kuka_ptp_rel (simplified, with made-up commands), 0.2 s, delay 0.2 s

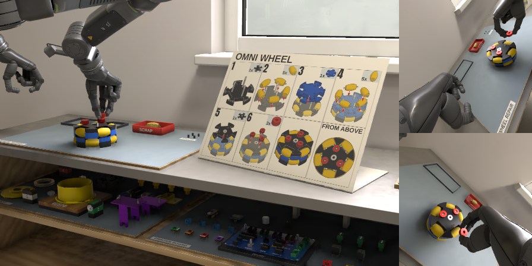R joints 109 40 -126 128 -140 63 -80, 423 -128 106, 0 -1 -100, 99 12 -1, 13, tips 14 33 124, 24 61 125, 5 61 124, -10 43 56, -22 42 51. L joints 56 54 -58 128 51 -72 37, 423 154 136, -1 0 -100, -87 49 0, 14, tips 17 -27 106, 17 -67 108, 6 -44 74, -10 -40 66, -21 -39 60. Torso joints 254. Base. Camera -662 -1024 361, 86 47 -22, 48 -88 -1

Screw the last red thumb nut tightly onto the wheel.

R: PTP_REL {A1 1.35, A2 -0.14, A3 -1.55, A4 -3.91, A5 8.60, A6 -11.06, A7 -18.99}
R: GRIP(0.0)
L: PTP_REL {A1 0.04, A2 0.00, A3 0.01, A4 -0.02, A5 0.05, A6 -0.01, A7 -0.02}
L: GRIP(13.5)
